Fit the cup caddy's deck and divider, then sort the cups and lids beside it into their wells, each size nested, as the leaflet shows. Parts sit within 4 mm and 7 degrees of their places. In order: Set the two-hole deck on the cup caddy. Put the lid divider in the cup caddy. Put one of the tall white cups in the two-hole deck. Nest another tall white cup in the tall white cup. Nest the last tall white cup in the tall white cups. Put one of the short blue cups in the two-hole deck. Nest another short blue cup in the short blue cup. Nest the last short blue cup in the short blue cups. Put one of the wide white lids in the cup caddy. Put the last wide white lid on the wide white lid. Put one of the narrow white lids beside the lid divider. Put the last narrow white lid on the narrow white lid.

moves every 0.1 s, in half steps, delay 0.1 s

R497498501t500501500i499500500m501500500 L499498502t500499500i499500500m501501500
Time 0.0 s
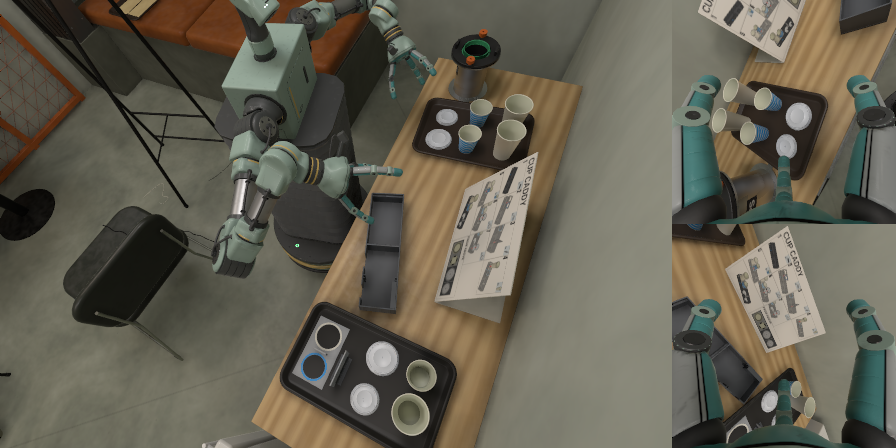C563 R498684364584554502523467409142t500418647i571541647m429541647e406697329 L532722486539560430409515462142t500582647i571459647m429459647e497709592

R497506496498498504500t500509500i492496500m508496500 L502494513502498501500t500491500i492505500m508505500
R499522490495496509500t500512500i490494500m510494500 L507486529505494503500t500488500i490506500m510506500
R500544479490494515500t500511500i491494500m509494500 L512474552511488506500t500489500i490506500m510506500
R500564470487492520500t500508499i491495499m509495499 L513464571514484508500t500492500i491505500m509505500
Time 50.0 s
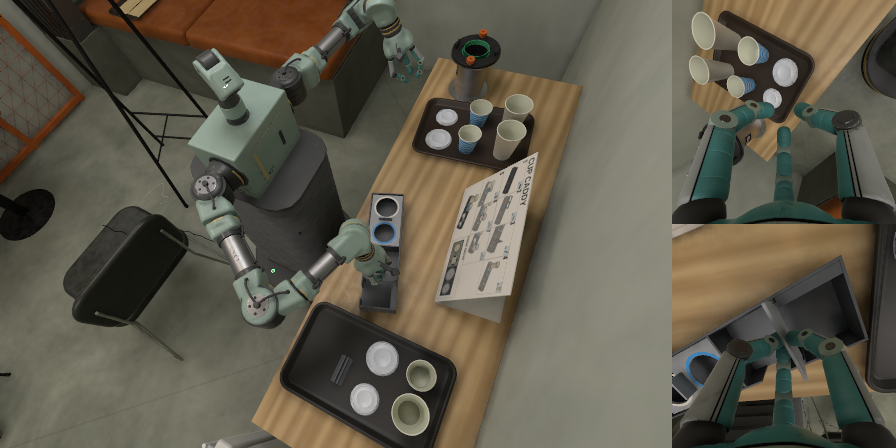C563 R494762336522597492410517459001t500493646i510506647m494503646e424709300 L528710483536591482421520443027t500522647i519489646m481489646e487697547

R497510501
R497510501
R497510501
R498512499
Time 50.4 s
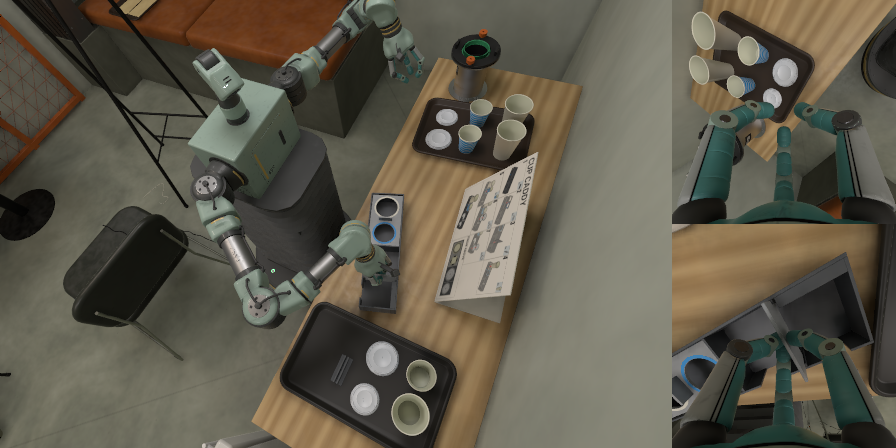C563 R494765336522597492410517459001t500493646i510506647m494503646e424711300 L528710483536591482421520443027t500522647i519489646m481489646e487697547

R496512498
R496512498
R498510499
R498510499
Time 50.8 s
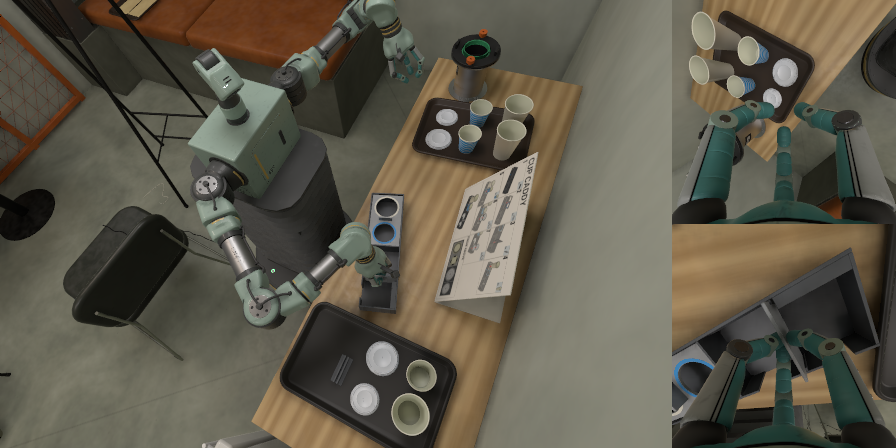C563 R494767336522597492410517459000t500493646i510506647m494503646e424712300 L528710483536591482421520443027t500522647i519489646m481489646e487697547

R498510499
hold
hold
hold
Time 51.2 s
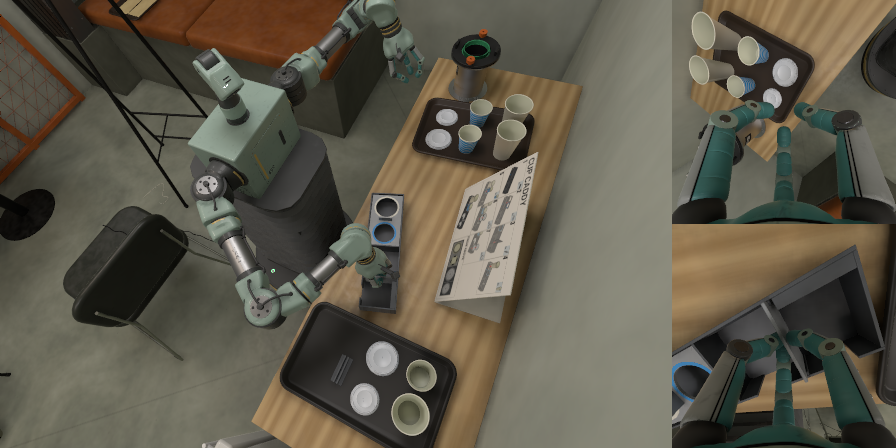C563 R494769336522597492410517459002t500492647i511506647m493503646e424713300 L528710483536591482421520443027t500522647i519489646m481489646e487697547

Rt500506497i491494495m508496495
Rt500501500i499500500m501500500
Rt500498500i501501500m499501500
Rt500497500i502501500m498501500
Rt500496499i503501499m497502499
Rt500491500i507504500m492505500
Rt500490500m491506500
Rt500493500i503502500m493505501
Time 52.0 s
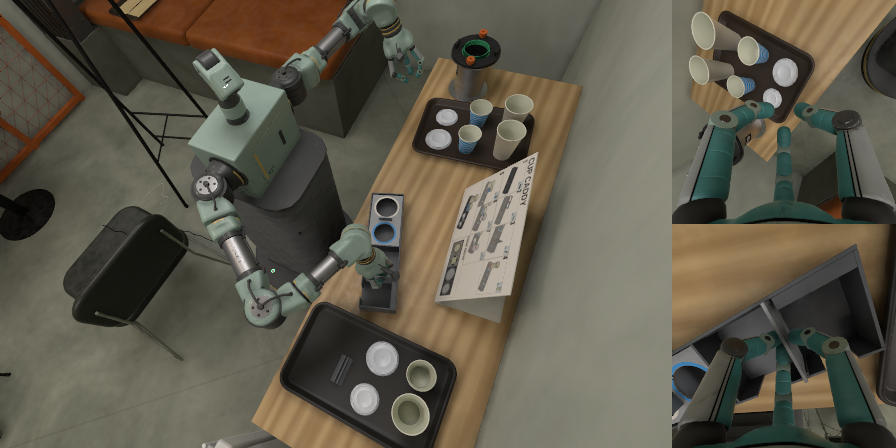C563 R494769336522597492410517459010t500488646i514508646m490505646e424714300 L528710483536591482421520443027t500522647i519489646m481489646e488697547

Rt500498500i499500500m497502501
Rm500501501
Rm501500500
hold
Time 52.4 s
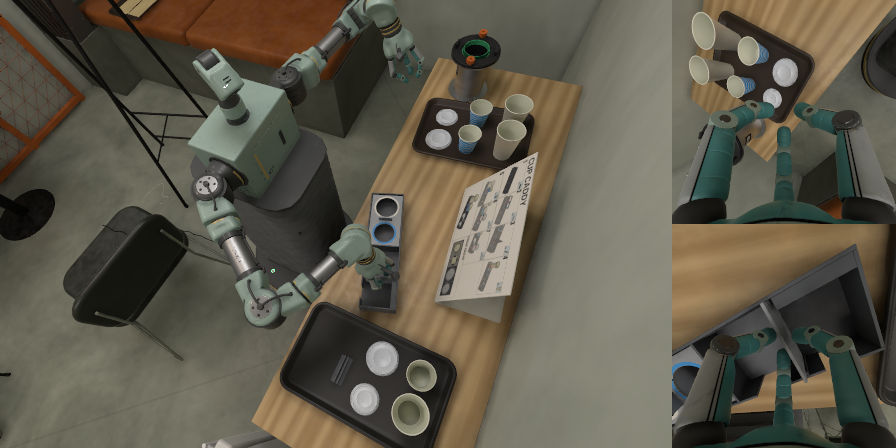C563 R494769336522597492410517459020t500482647i516509647m484509647e424714300 L528710483536591482421520443027t500522647i519489646m481489646e487697547

hold
R497482501
R497466501
R498446499
R498436495498500499500t500496500i504502500m496502500
R501436478t500495500
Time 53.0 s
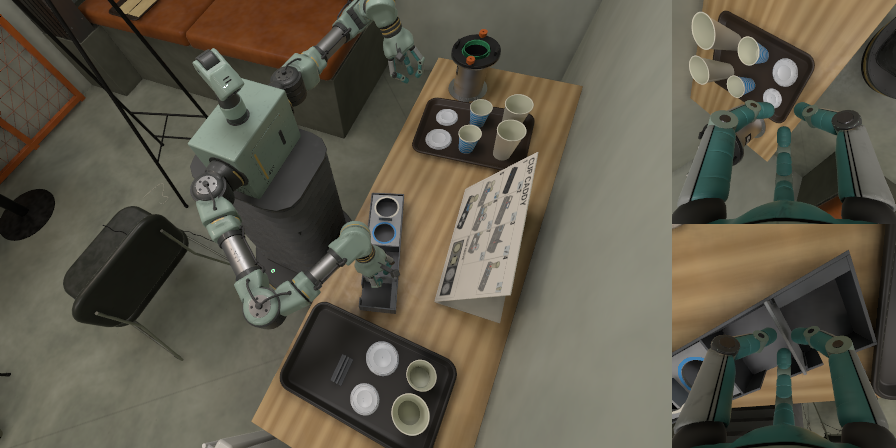C563 R494763336522597492410517459020t500482647i516509647m484509646e424709300 L528710483536591482421520443027t500522647i519489646m481489646e487697547

R504444455497500496500i504502500m496502500
R511456426497498494500
R514464405495498493500m499501500
R517468391493498492500
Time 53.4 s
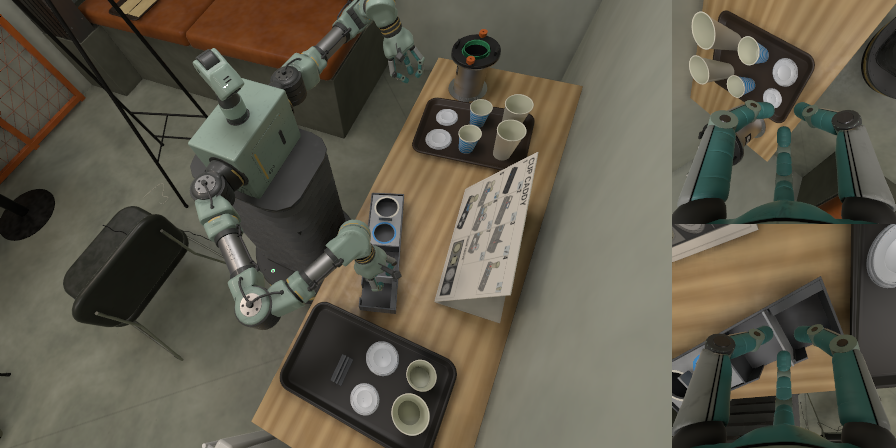C563 R496753327525596490411518458029t500477647i519511647m480511646e420703297 L528710483536591482421520443027t500522647i519489646m481489646e487697547

R518470384493500492500
R521470384494500490500
R519468383494498490500
R519468383493498492500
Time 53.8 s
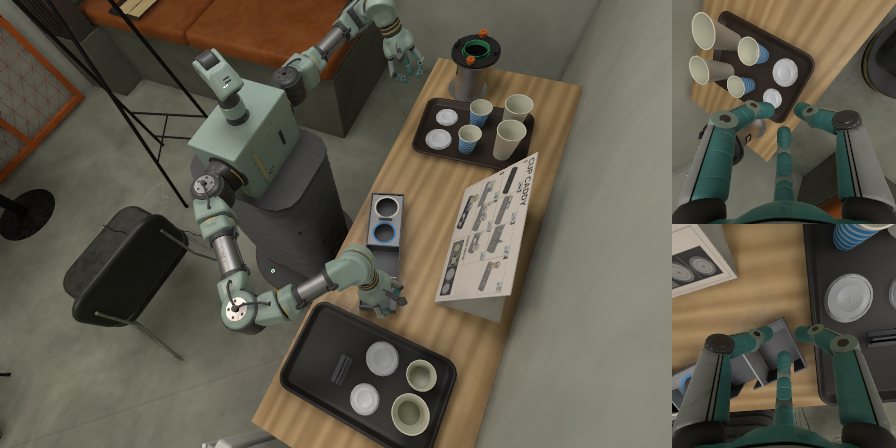C563 R500748306529595487412521457030t500477647i520511647m480512646e415701295 L528710483537591482421520443027t500522647i519489646m481489646e487697547

R519468383491498491500
R521468384491500491500
R520468385492500489500
R520468385494498490500
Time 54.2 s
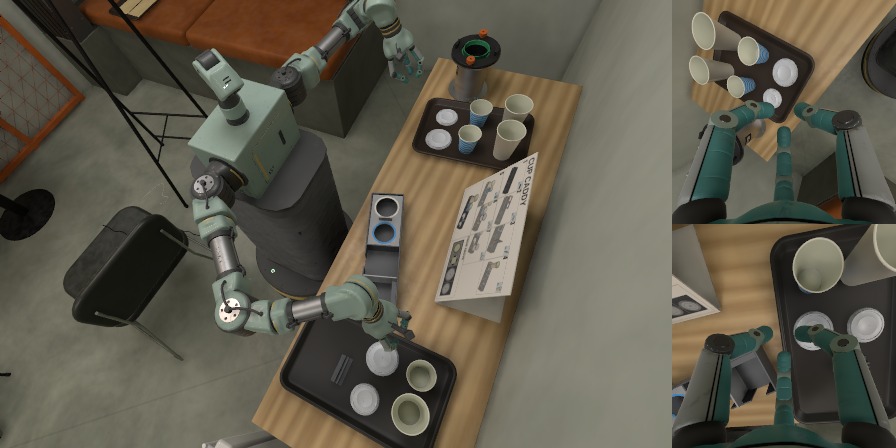C563 R504743284534592483414524455030t500477647i520511647m480512646e414699295 L528710483537591482421520443027t500522647i519489646m481489646e487697547

R519470387494498490500
R517472391493498492500
R516476401493500492500
R513492423494500494500
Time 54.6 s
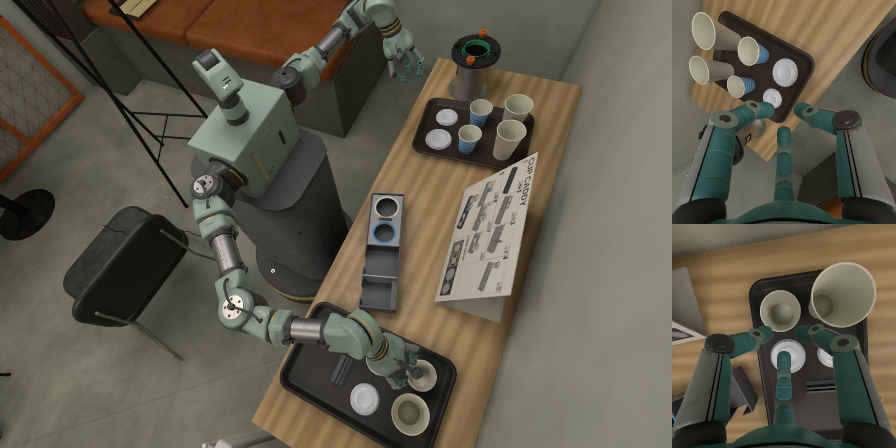C563 R507738266539590481416527453030t500477647i520511647m480512647e417697296 L528710483537591482421520443027t500522647i519489646m481489646e487697547

R509512443496500495500
R504528468
R501532487
R496522498
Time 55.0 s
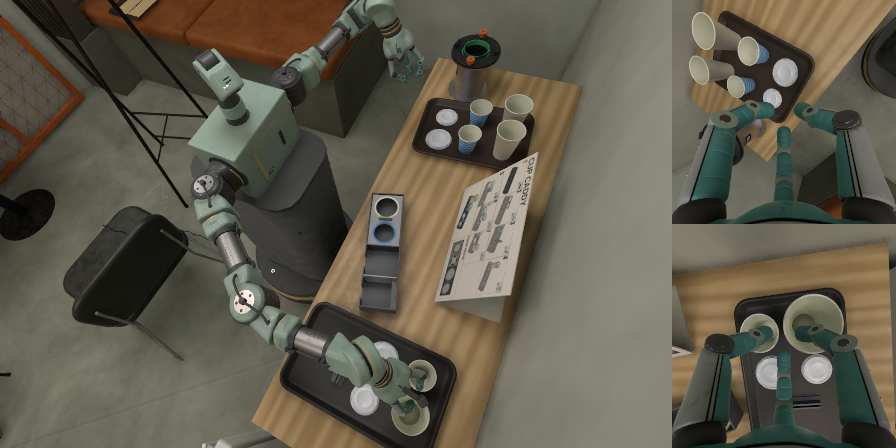C563 R510740254542588479417528452030t500477647i520511647m480512646e423699299 L528710483536591482421520443027t500522647i519489646m481489646e487697547

hold
hold
R497496501498500499500
hold
